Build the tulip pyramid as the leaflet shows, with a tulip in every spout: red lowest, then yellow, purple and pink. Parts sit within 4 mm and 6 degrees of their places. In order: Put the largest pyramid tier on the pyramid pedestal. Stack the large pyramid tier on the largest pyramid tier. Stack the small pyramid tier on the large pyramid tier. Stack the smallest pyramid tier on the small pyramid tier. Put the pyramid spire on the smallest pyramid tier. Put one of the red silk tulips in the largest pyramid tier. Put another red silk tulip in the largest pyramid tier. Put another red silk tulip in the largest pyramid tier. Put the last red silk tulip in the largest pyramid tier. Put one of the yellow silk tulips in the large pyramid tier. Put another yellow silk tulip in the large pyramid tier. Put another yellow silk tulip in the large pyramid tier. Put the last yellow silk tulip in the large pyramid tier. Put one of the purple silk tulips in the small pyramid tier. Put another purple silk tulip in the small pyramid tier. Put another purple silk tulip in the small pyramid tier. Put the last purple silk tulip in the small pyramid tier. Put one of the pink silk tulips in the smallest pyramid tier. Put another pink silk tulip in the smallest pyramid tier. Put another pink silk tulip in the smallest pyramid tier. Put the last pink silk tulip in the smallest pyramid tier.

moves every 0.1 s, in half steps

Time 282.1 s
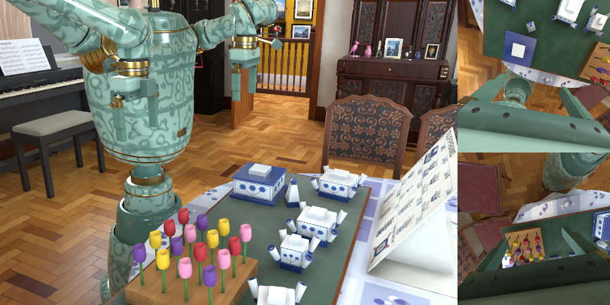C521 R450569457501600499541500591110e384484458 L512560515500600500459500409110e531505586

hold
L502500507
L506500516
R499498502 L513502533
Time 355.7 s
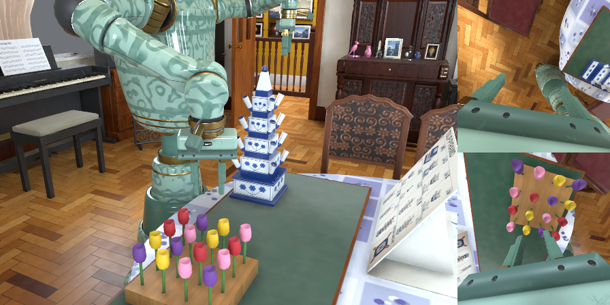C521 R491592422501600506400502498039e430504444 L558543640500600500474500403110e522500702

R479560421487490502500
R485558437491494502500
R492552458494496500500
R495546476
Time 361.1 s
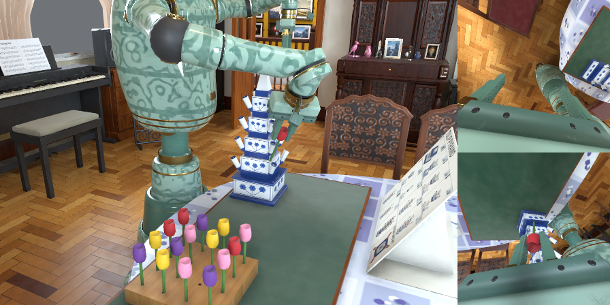C521 R536579482483586547402487488024e474518449 L558543640500600500474500403110e522500702

R533518579
R522520561502502499500
R512520543
R505518524
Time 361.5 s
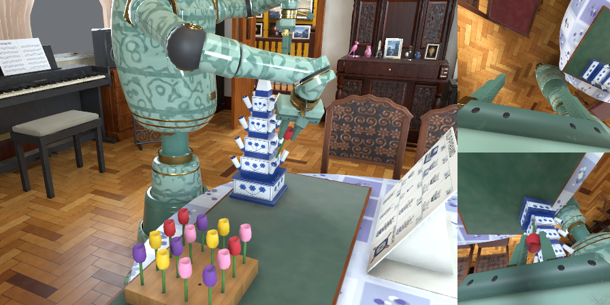C521 R541584495483585550401487488024e480522452 L558543640500600500474500403110e522500702

R500514513
R496510505
R497506503
hold
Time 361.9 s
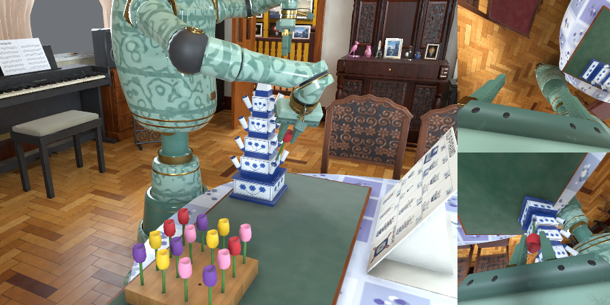C521 R541586497484585550401488488024e481523453 L558543640500600500474500403110e522500702

hold
hold
R497504503
R494510505498498499500
R493516508
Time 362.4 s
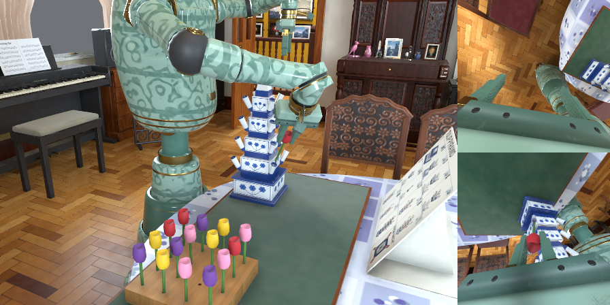C521 R540587498483585550401488488024e481524453 L558543640500600500474500403110e522500702

R495518511
R494524513
R494530515
R494530515
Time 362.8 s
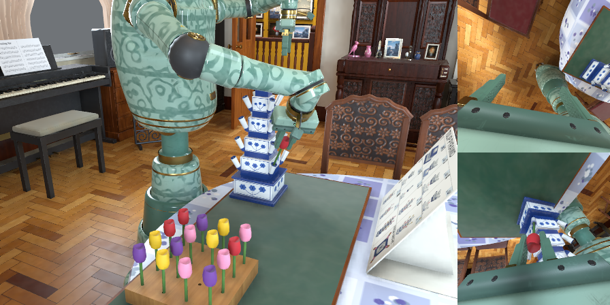C521 R539593500483585549402488487024e481527454 L558543640500600500474500403110e522500702

R494528515
R495520511
R498512508
R499506504
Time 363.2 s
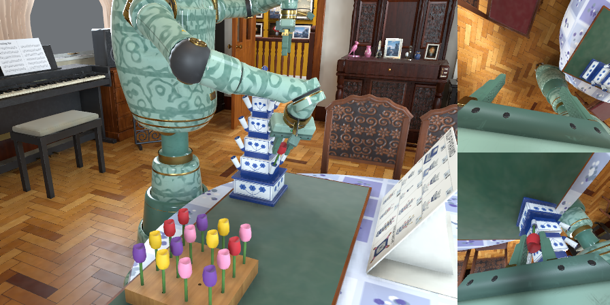C521 R539597503483585549402488488024e481529455 L558543640500600500474500403110e522500702

hold
hold
R498500501500502500515
hold
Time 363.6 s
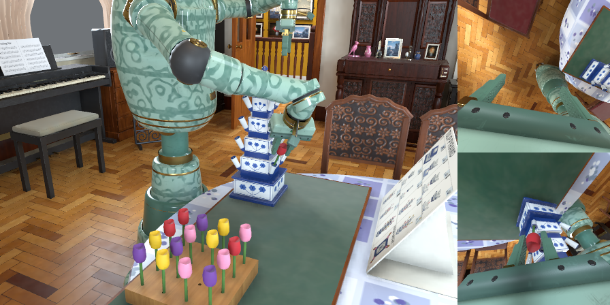C521 R538597503483585549401488488039e481529455 L558543640500600500474500403110e522500702

R500500500500500500500
hold
hold
hold
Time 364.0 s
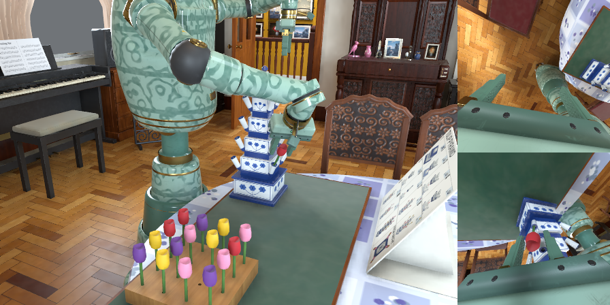C521 R539598503483585549401488488039e481529455 L558543640500600500474500403110e522500702

R501490496
R503480488
R506470481
R507464475
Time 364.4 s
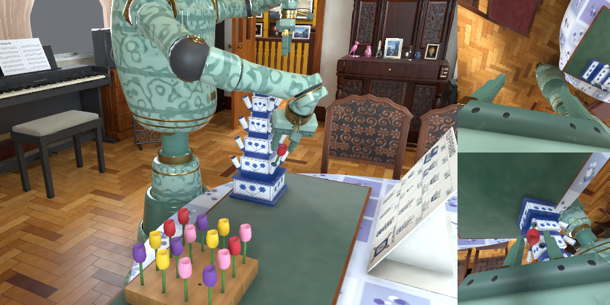C521 R539593500483585549401488488039e481528455 L558543640500600500474500403110e522500702

R505462470500502500500
R497466466500506500500e486472483
R491466452498514499500
R487464438496524501500
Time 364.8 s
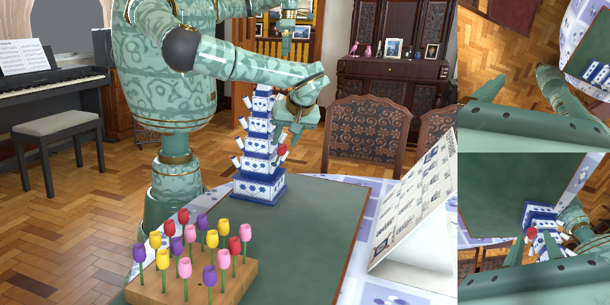C521 R539586491488586550401488496039e477522451 L558543640500600500474500403110e522500702

R482468428494532500500
R478474425494536500500
R475486422494536500500
R473496421494536500500
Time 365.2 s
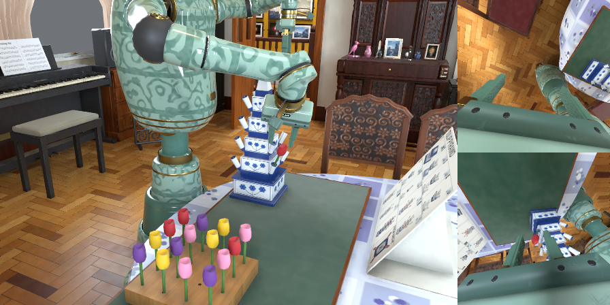C521 R534581475500588547403489522039e465517445 L558543640500600500474500403110e522500702

R469506422494538500500
R466516423494538500500
R464524425494536500500
R464530425494536500500
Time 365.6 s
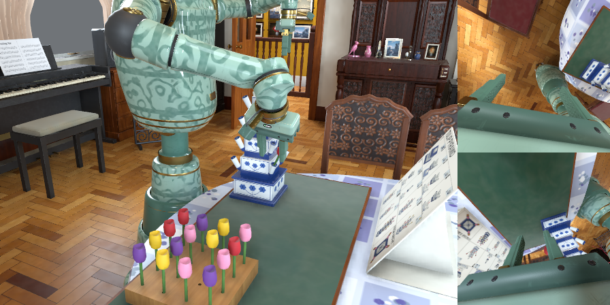C521 R527585458513590542413490548039e452514443 L558543640500600500474500403110e522500702

R465532427494538500500
R465534427494538500500
R463536427492536500500
R461536426491536502500
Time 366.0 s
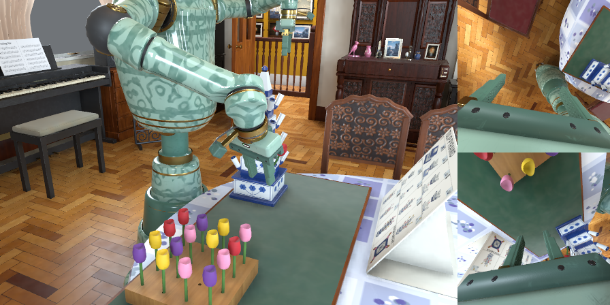C521 R520593443523592533429493570039e444513443 L558543640500600500474500403110e522500702

R464532425491538502500
R464530425492538500500
R465530427492536500500
R466530430492534500500
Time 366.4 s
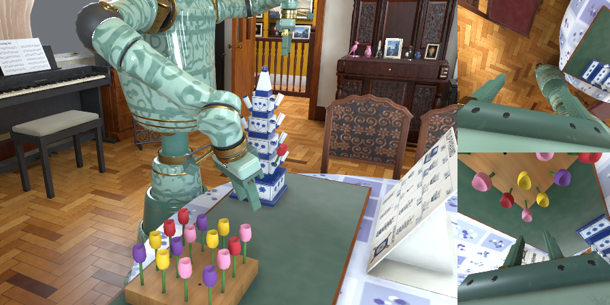C521 R512599427530593520451497587039e439512443 L558543640500600500474500403110e522500702

R469528435494530500500
R471528442494526500500
R478530456496518501500
R484528468498510501500
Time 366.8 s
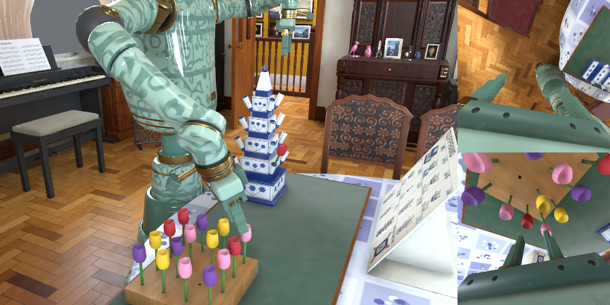C521 R507606416532594512466499594039e439513443 L558543640500600500474500403110e522500702

R492522483
R497518495
R500510500
R500504500
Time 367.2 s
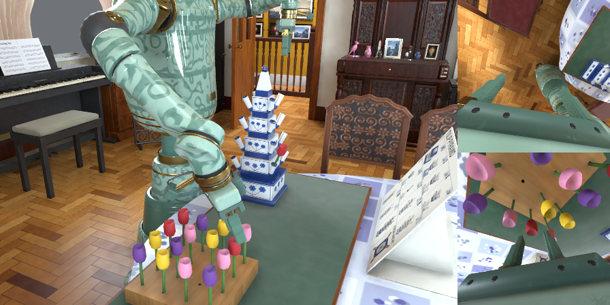C521 R506609414532594512466500594039e441516443 L558543640500600500474500403110e522500702

hold
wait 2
R502508501
R504520499
R502534499e522516502
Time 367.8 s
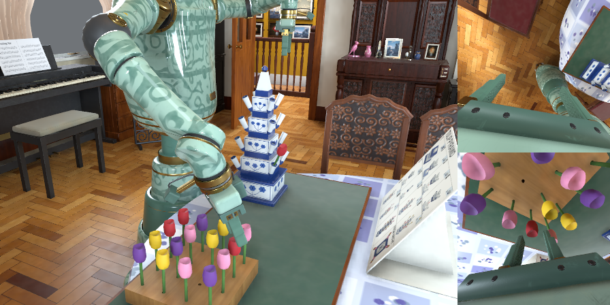C521 R507611414532594512466500594039e442517443 L558543640500600500474500403110e522500702

R501542498
R500536500
R498528501
R498514499
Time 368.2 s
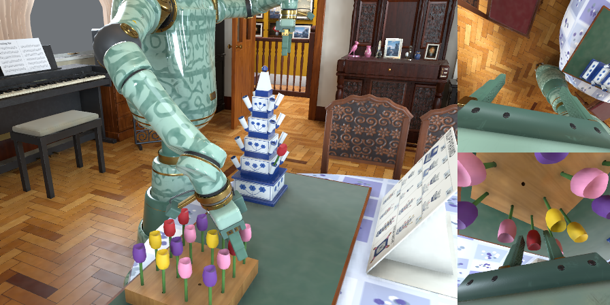C521 R507619414532594512466500594039e446522444 L558543640500600500474500403110e522500702

hold
hold
R498500499500500500481
hold
